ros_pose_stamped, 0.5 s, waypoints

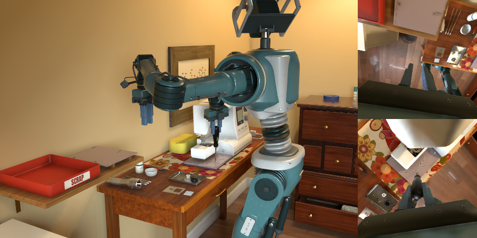R 310 -176 955, 12 -24 -96, -54 -83 14, 25. L 357 328 1098, 0 0 -100, -1 -100 0, 23. Base. Camera -393 1389 1382, 49 -85 -21, -87 -50 -2
right_pose: {position: {x: 0.3102, y: -0.1758, z: 0.9549}, orientation: {x: 0.952, y: -0.275, z: 0.091, w: 0.098}}
right_gripper: {position: 0.0253}
left_pose: {position: {x: 0.3568, y: 0.3282, z: 1.0982}, orientation: {x: -1.000, y: 0.003, z: -0.001, w: 0.001}}
left_gripper: {position: 0.0233}
base: {forward: 0.0000, left: 0.0000, turn_left: 0.000}

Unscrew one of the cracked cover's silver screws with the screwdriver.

right_pose: {position: {x: 0.3091, y: -0.1763, z: 0.9553}, orientation: {x: 0.667, y: -0.733, z: 0.128, w: 0.038}}
right_gripper: {position: 0.0003}
left_pose: {position: {x: 0.3566, y: 0.3283, z: 1.0980}, orientation: {x: -1.000, y: 0.003, z: -0.001, w: 0.001}}
